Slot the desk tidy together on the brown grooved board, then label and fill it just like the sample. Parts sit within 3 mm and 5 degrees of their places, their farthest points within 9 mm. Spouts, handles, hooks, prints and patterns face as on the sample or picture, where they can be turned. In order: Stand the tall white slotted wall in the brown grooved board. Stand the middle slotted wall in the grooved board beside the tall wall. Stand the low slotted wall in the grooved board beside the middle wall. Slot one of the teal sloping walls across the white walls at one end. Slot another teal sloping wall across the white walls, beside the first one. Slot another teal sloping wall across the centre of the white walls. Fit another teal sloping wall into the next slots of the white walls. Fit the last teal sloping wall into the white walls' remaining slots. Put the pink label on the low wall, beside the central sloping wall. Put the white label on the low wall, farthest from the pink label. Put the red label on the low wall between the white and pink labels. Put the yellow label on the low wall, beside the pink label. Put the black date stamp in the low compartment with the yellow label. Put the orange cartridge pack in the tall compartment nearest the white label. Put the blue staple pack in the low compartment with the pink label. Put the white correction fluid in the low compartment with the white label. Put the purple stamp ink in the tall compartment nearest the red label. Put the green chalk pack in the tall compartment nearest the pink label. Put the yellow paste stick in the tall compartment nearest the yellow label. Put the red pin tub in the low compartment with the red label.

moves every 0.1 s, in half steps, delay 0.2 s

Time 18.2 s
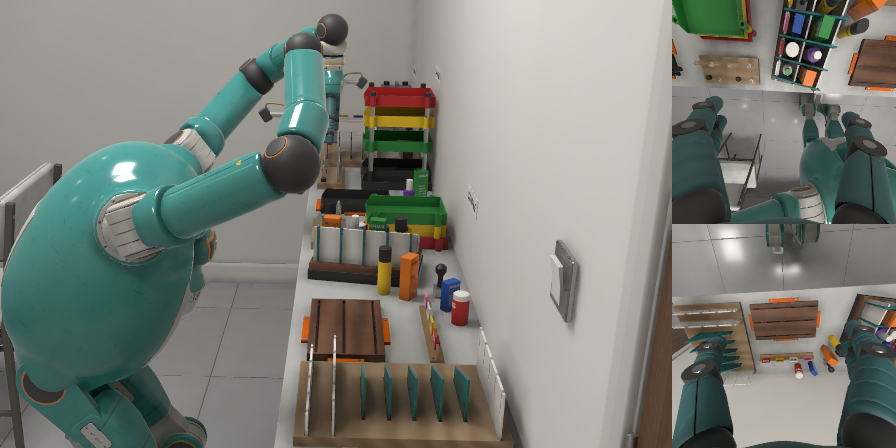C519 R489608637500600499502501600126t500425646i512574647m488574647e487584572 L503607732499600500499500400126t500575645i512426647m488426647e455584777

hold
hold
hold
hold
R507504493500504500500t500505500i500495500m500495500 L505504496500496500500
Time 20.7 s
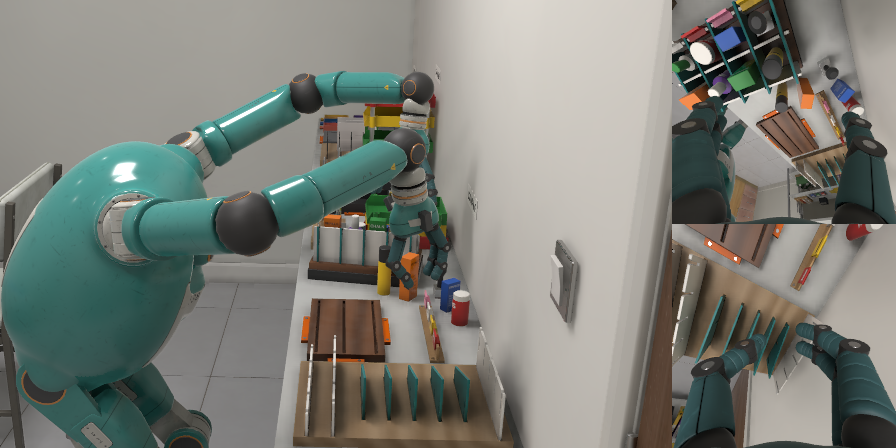C519 R544638586519598510586478546030t500473646i512520647m488520647e473599540 L545635699490599486583501444126t500575645i512426647m488426647e488588746

R563536441501534491500t500510498i500495499m500495499
R562538443501534491500t500499502i500504502m500504502
R557542447501534491500t500502500i500499500m500499500
R545546458500528493500t500498501i500503501m500503501
R532548471499522494500
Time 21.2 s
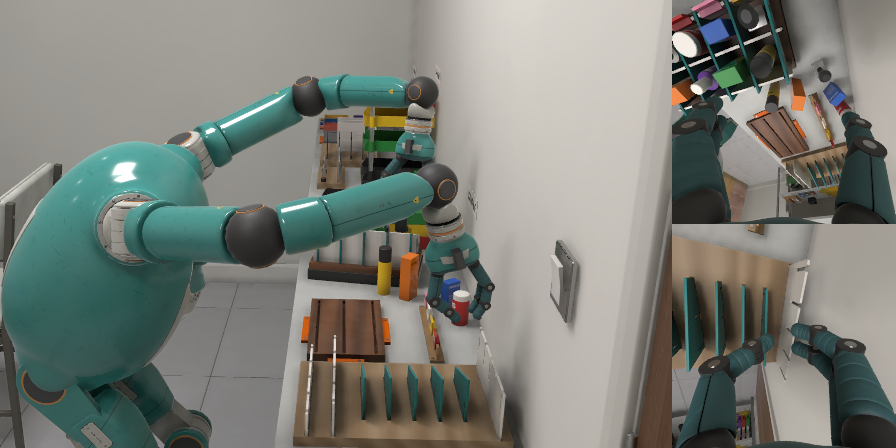C519 R562648570529596504594471515017t500481644i512516646m488516646e476605542 L547637697491598485586500449126t500575645i512426647m488426647e489589744

R517540485
R506530494499504497500e502506497
R501516498i500501500m500501500e498500496
Re498498499
R497502501
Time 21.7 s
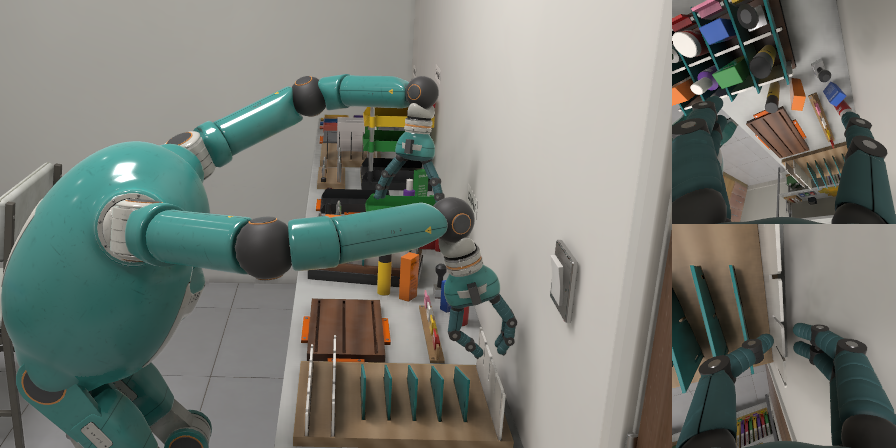C519 R570660562533594499594467499021t500480645i512518646m488518646e479609543 L547636697491598485586500449126t500575645i512426647m488426647e489589744

hold
hold
R501508503499500497500
R499516504501500496500
R499522502500500493500
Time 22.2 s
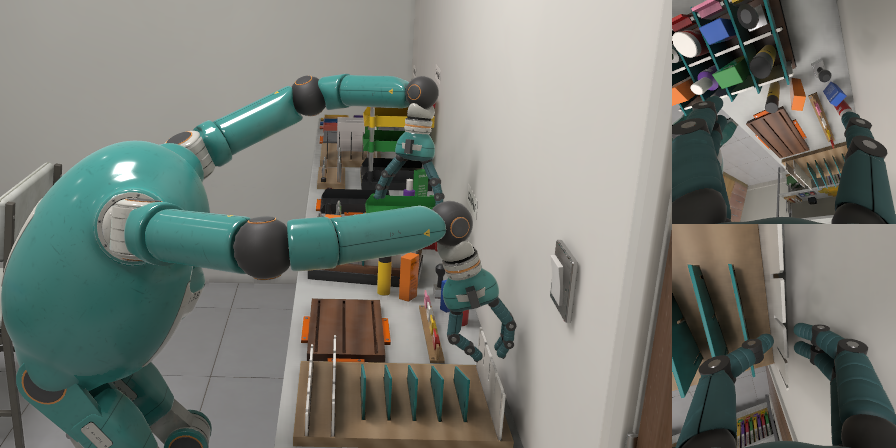C519 R570660563533594499594467499022t500480645i512519646m488519646e479609543 L547637697491598485586500449126t500575645i512426647m488426647e489589744

R499524502500500493500
R498524503500500493500
R499520504502500494500
hold
hold
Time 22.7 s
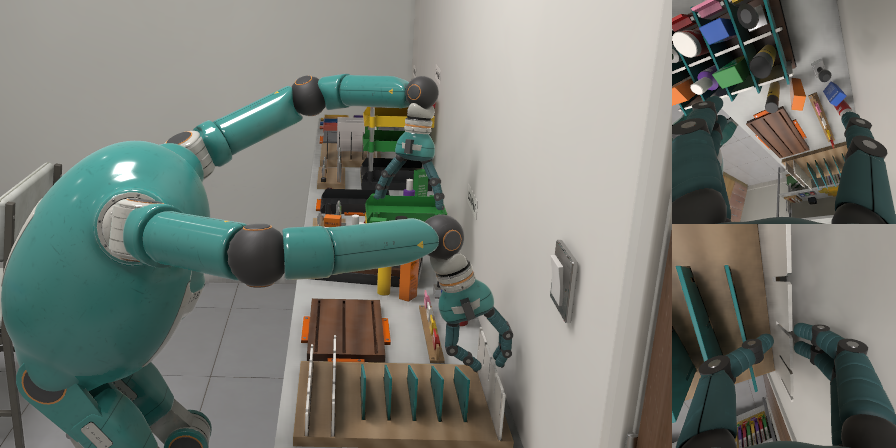C519 R570666563539592499592461500022t500480645i512519646m488519646e476612540 L547637697491598485586500449126t500575645i512426647m488426647e489589744

hold
R500500500t500504500i500495500m500495500
hold
hold
Rt500504500i500495500m500495500
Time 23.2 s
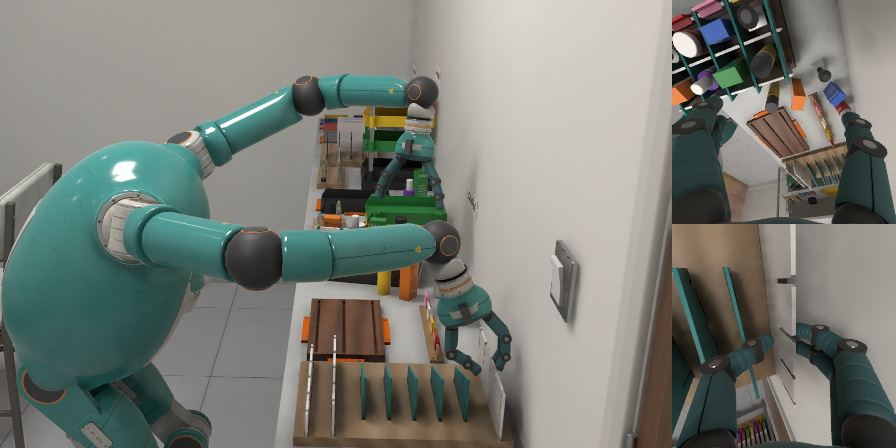C519 R570667564540592500592460499017t500482645i512516646m488516646e476612540 L547636697491598485586500449126t500575645i512426647m488426647e489589744

Rt500504500i500495500m500495500
hold
Rt500504500i500495500m500495500
Rt500504501i500495500m500495500
Ri500499500m500499500
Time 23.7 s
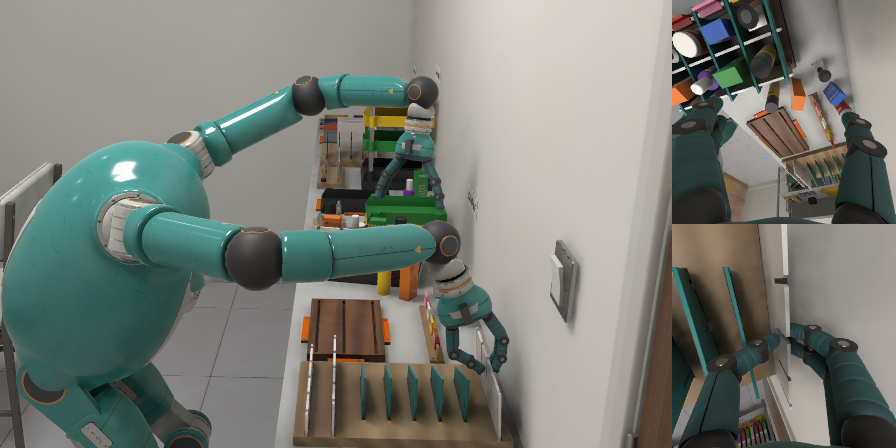C519 R570667564540592500592460499007t500487645i512511647m488511647e476612540 L547636697491598485586500449126t500575645i512426647m488426647e489589744

Rt500504501i500501500m500501500
R500498500t500504498i500495498m500495498
R504494501t500512493i500487494m500487494
R507488500499500502500t500519488i500480490m500480490
R509486501t500522487i500480491m500481491
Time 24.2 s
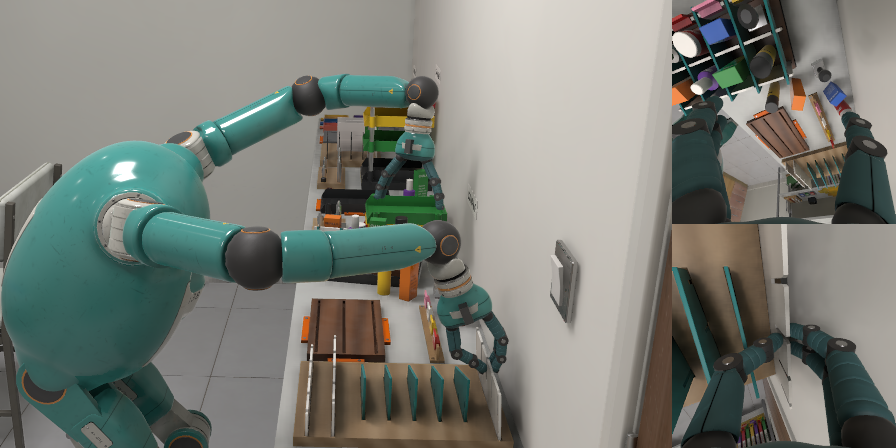C519 R570667564540592500592460499000t500491645i512508647m488508647e476612540 L547637697491598485586500449126t500575645i512426647m488426647e489589744

R507490500i500482491
R503496499500500500500
R501498498
hold
hold
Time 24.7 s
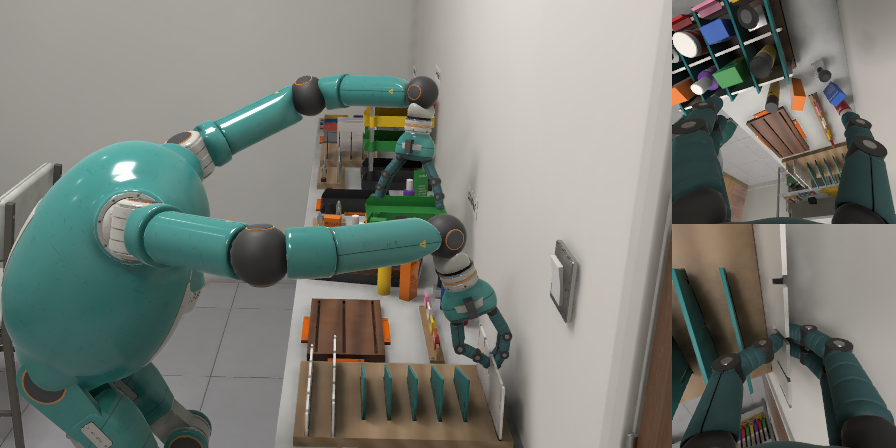C519 R571665564539592499592461499000t500492644i512507646m488507646e477612542 L547636697491598485586500449126t500575645i512426647m488426647e489589744

R500486500
R499470502
R493450510
R487434523
R475428541501500503500e494462506
R462436561501500506500
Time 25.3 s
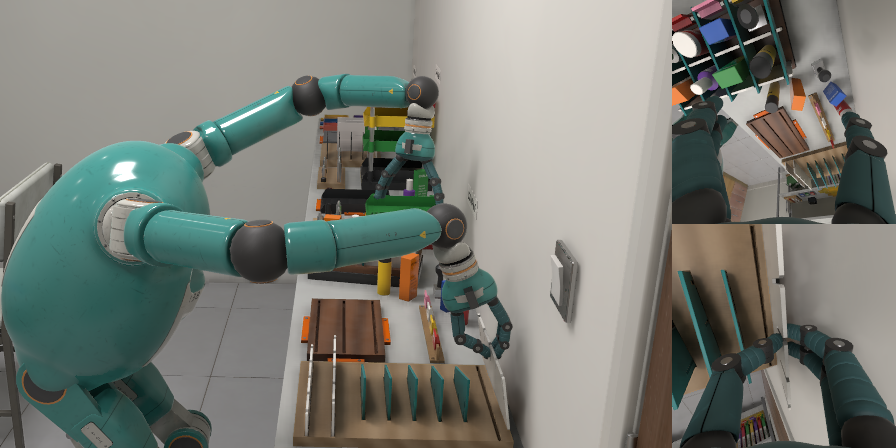C519 R570657565539592499592461499000t500492644i512507646m488507646e477608542 L547637697491598485586500449126t500575645i512426647m488426647e489589744

R450460577499500509500
R444484587499500512500
R441496591501500513500
R440498592501500513500
R442500594499500512500e517486526
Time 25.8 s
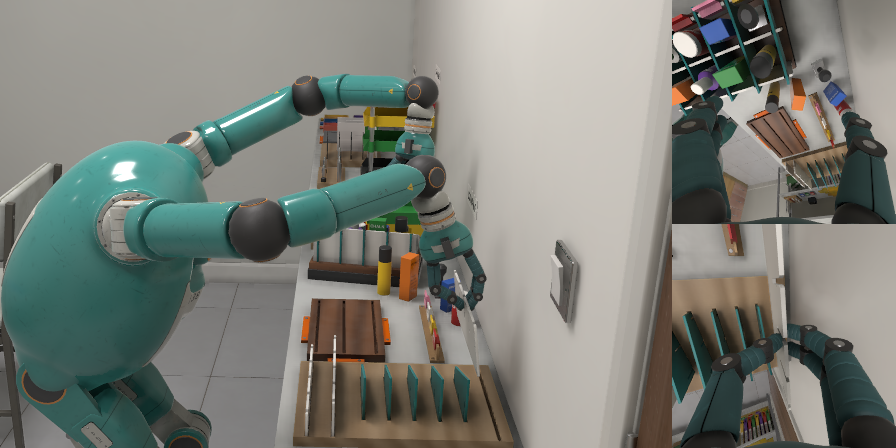C519 R558645584533595499595467499000t500492644i512507646m488507646e478602545 L547637697491598485586500449126t500575645i512426647m488426647e489589744

R442500594501500510500e519484529
R441500591501500513500e523488534
R441498591501500513500e525490538
R441502591501500513500e528492545
R441504591501500513500e526492547
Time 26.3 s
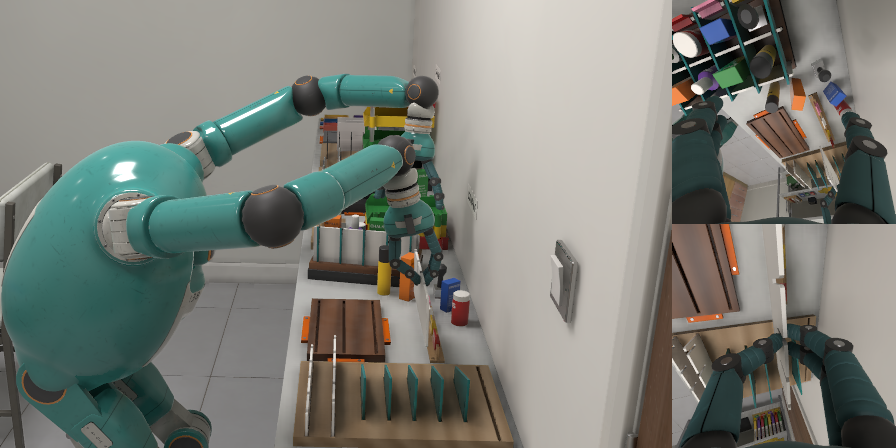C519 R542645609522597499597478499000t500492644i512507646m488507646e483598553 L547636697491598485586500449126t500575645i512426647m488426647e489589744

R444522587501500513500e526498547
R450536577501500513500e528510545
R466556554501500513500e524524533
R482564531
R491556513501500503500
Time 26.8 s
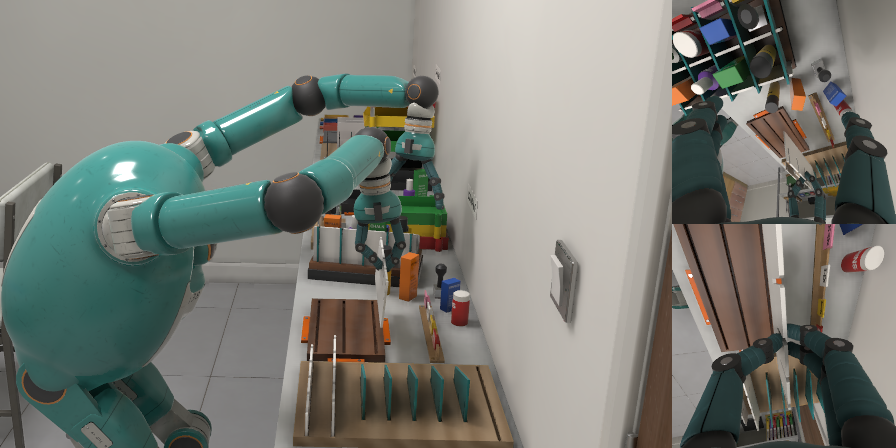C519 R527651632511599499599489499000t500492644i512507646m488507646e491600565 L547636697491598485586500449126t500575645i512426647m488426647e489589744

R497534505501500503500
R499518502
hold
hold
hold
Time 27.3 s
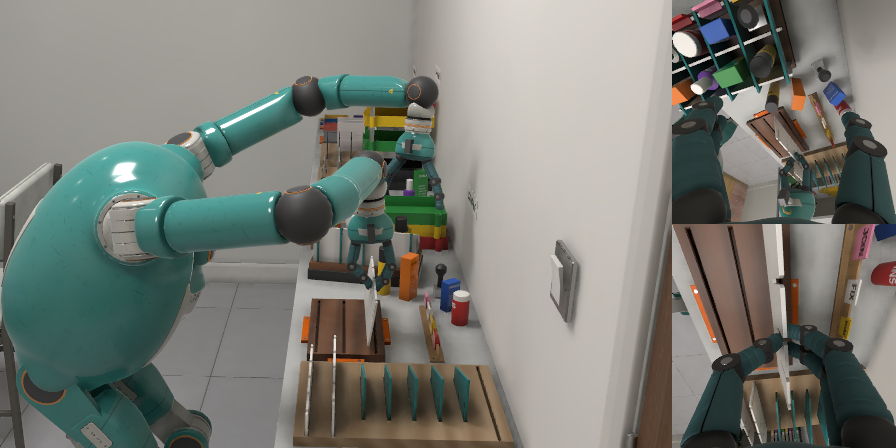C519 R525662635508600499600492499000t500492644i512507646m488507646e492604566 L547636697491598485586500449126t500575645i512426647m488426647e489589744

hold
R501500498501500496500
R501502498500500493500
R501504498499500487500
R503504499498500484500
R502502501500500486500
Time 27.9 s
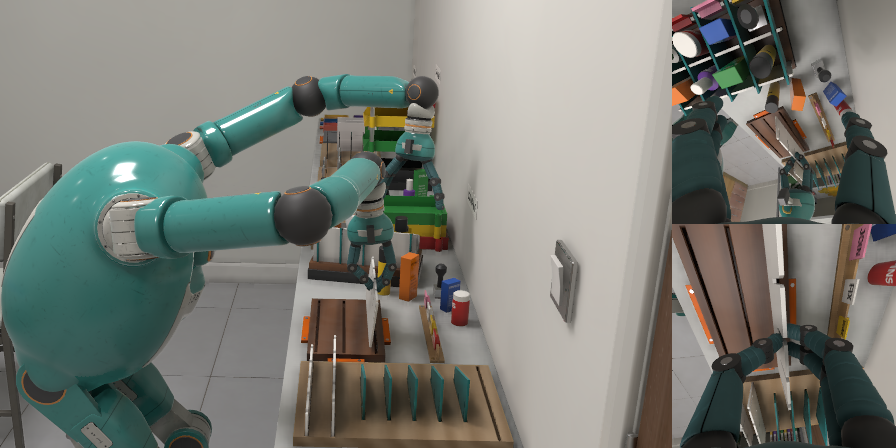C519 R525662635511599499599489499000t500492644i512507646m488507646e492604565 L547637697491598485586500449126t500575645i512426647m488426647e489589744

R502502501499502490500
hold
hold
hold
R500504500
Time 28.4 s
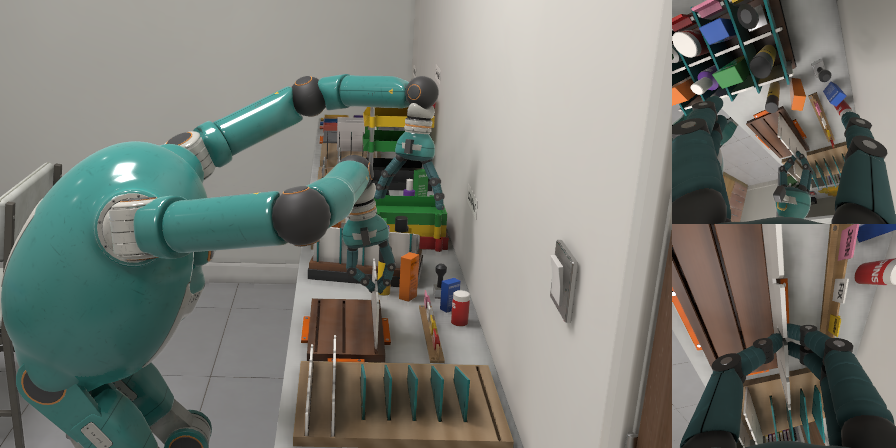C519 R526663635521598498598479498000t500492644i512507646m488507646e491604564 L547637697491598485586500449126t500575645i512426647m488426647e489589744

R500510500
R500512500498500499500
R500510500
R498508499
R498510499
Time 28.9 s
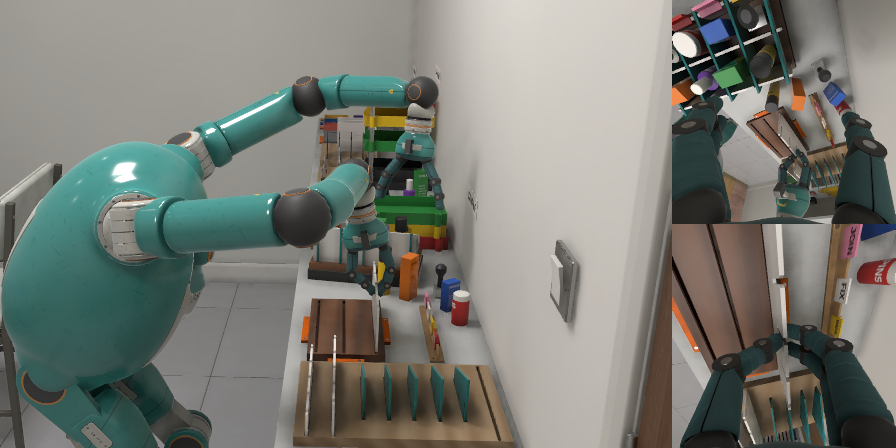C519 R526665635522598498598478498000t500492644i512507646m488507646e492605565 L547637697491598485586500449126t500575645i512426647m488426647e489589744

R501510498
R501512498
R501514498
R499516497
R499520497
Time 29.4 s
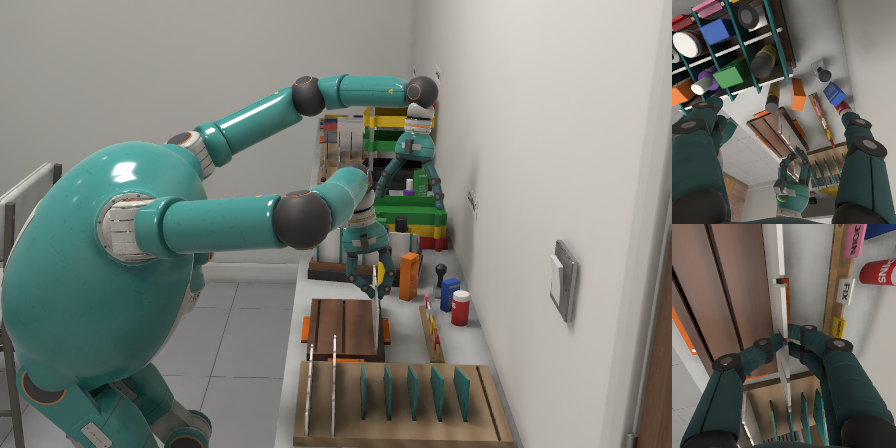C519 R526667635522598498598478498000t500492644i512507646m488507646e492606565 L547636697491598485586500449126t500575645i512426647m488426647e489589744

R499518497
Rt500519489m500481490
hold
R501516498
hold
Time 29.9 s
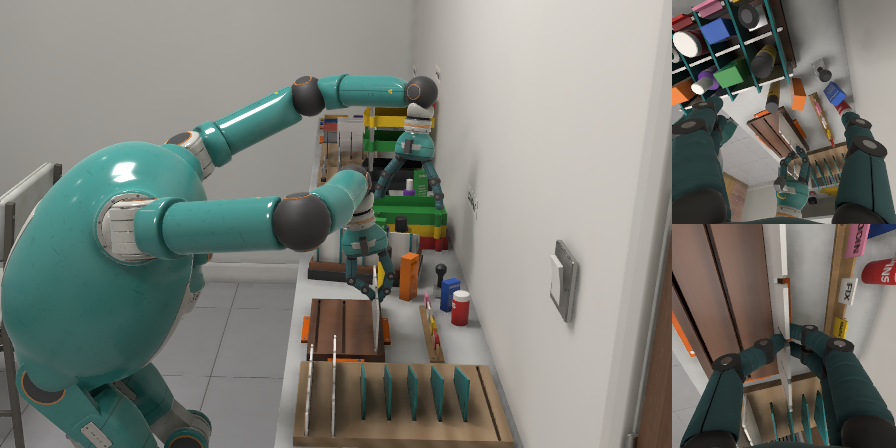C519 R526668635522597498597478498000t500493643i512508646m488508646e492606564 L547636697491598485586500449126t500575645i512426647m488426647e489589744

R499514497
R498510499t500517491i500481491m500479489
R497506498t500513494i500485494m500484493
R498504499t500505498i500495498m500494498
Rt500499500i500501500m500501500
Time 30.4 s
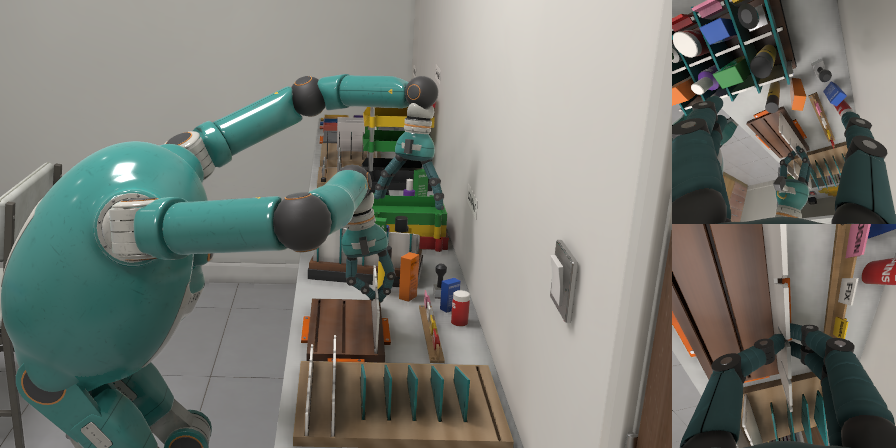C519 R526668635522597498597478498000t500494643i512508646m488508646e492606564 L547637697491598485586500449126t500575645i512426647m488426647e489589744

R499504497t500498500i500502500m500502500
R498502499t500497500i500503500m500503500
R500488500t500496499i500504499m500504499e497490498
R500474500t500493501i500505500m500506500e494480498 Le500498500
R498458492t500494502
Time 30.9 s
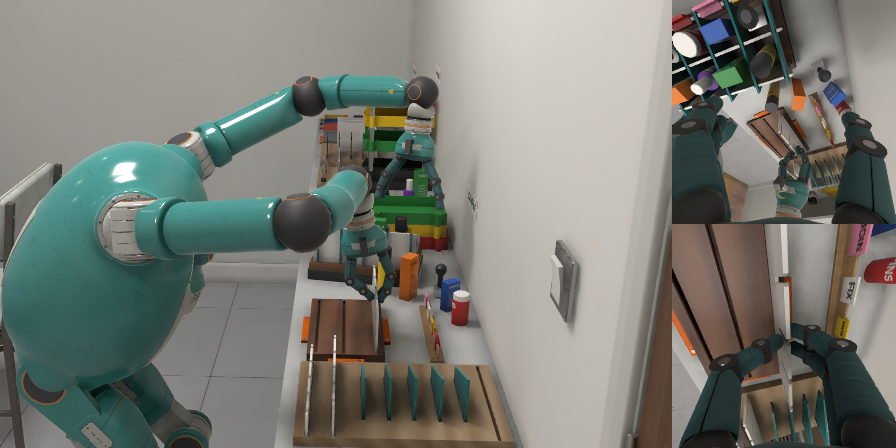C519 R525668634521598498598479498004t500491643i512511647m488511647e492606564 L547636697491598485586500449126t500575645i512426647m488426647e489589744

R494450477502500501500m500503500
R487454448501500503500
R477474419499500504500t500499501
R473488405501500506500
R473496400501500506500e435496418
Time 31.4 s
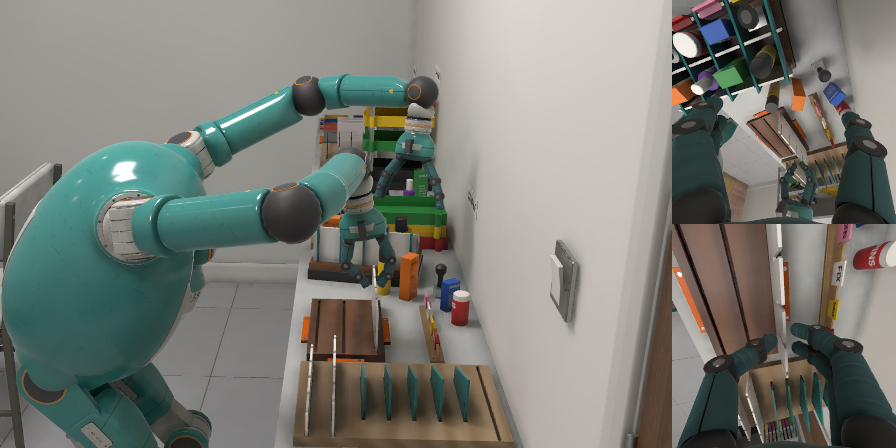C519 R523657626521598498598479498015t500484645i512515647m488516647e488601559 L547636697491598485586500449126t500575645i512426647m488426647e489589744

R473498400499500504500t500499500e430496424
R473500400498500506500e427500429
R471500399500500507500e423502436
R473500400501500506500e418498443
R473500400499500504500
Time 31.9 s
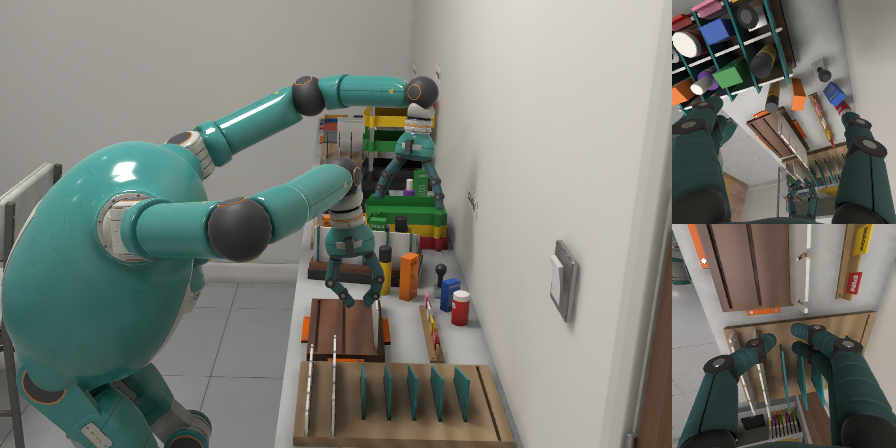C519 R515656599516599499599484498016t500483645i512515647m488516647e470600538 L547637697491598485586500449126t500575645i512426647m488426647e489589744

R471500399498500506500
R472506402498498506500
R476512407499500504500
R481528427499500504500
R486542452
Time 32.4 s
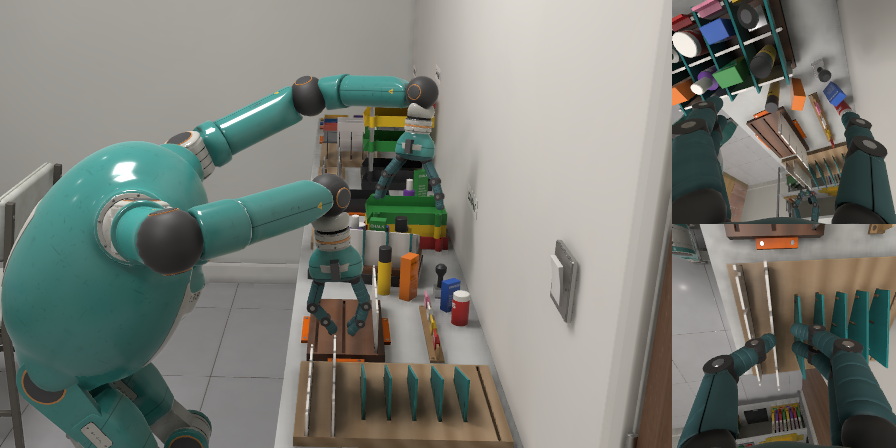C519 R507657570511599500599489499016t500483645i512515647m488516647e443601523 L547636697491598485586500449126t500575645i512426647m488426647e489589744

R494540477499500502500
R500530493
R500516500
R499506502
hold
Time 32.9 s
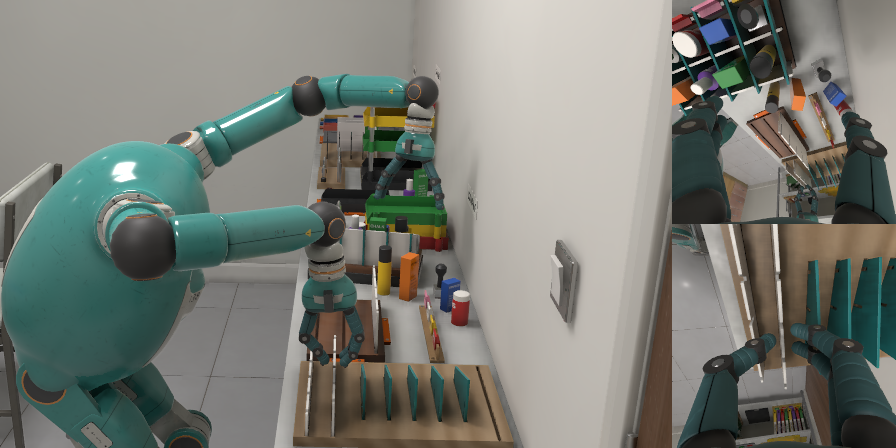C519 R505666563509600499600491499016t500483645i512515647m488516647e438602522 L547637697491598485586500449126t500575645i512426647m488426647e489589744

hold
R502508501
R502516501
R501524503
R499526504
R499524504
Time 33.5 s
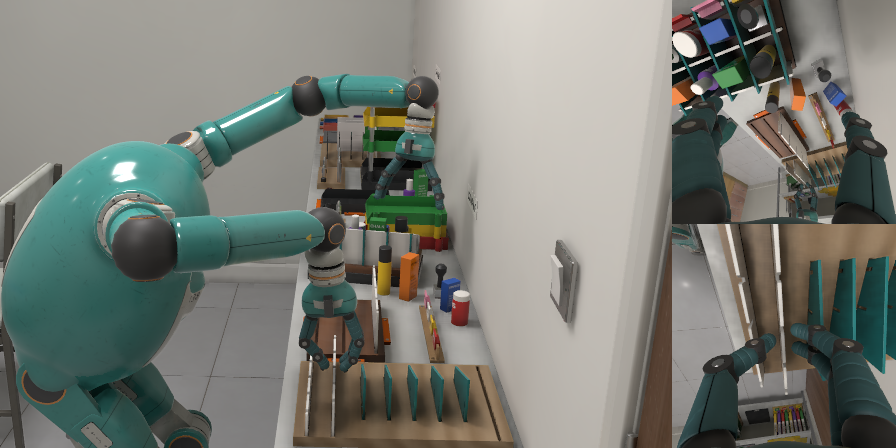C519 R505669564509600499600491499016t500483645i512515647m488516647e439602522 L547636697491598485586500449126t500575645i512426647m488426647e489589744

R501518503502498501500
R500510500
R498504499500500500500
R500500500
Rt500505500i500495500m500495500
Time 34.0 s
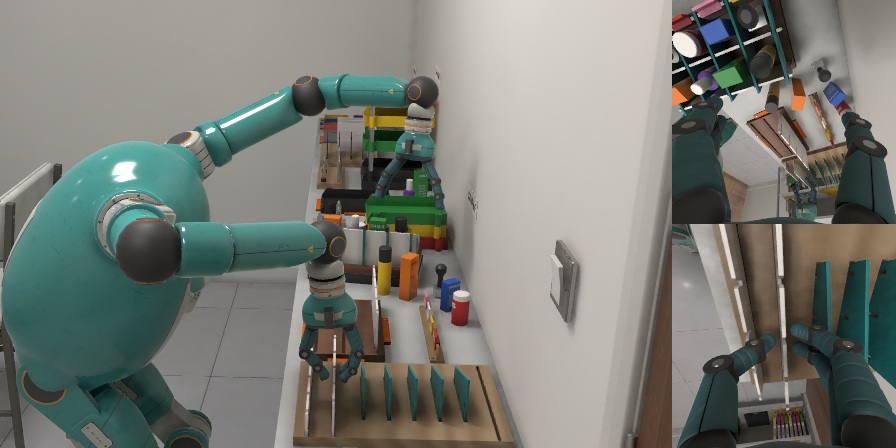C519 R505673564509600500600491500016t500483645i512515647m488516647e440603522 L547636697491598485586500449126t500575645i512426647m488426647e489589744

hold
Rt500505500i500495500m500495500
Rt500505500i500494500m500495500
Rt500505500i500495500m500495500
Rt500505500i500494500m500495500
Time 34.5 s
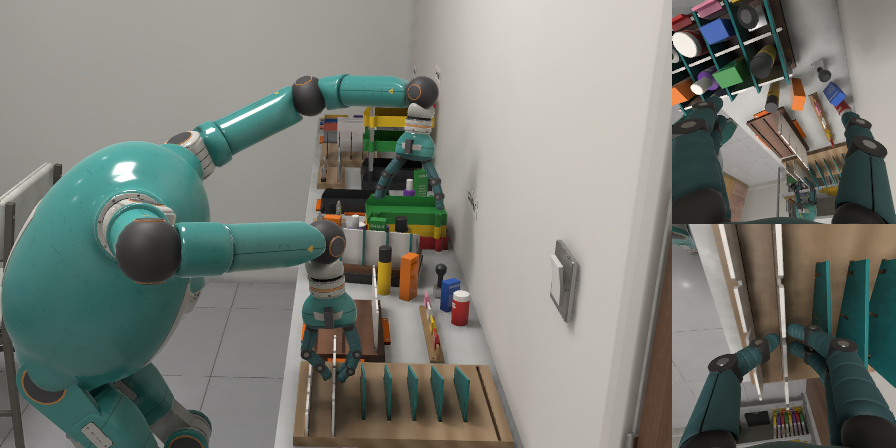C519 R505673564509600500600491499005t500488645i512510647m488511647e440603522 L547636697491598485586500449126t500575645i512426647m488426647e489589744

Rt500500499i500499500m500495500
Rt500509496i500492496m500494497
Rt500517490i500486492m500488493
Rt500525486i500481490m500483490
R500498500t500523487i500482491
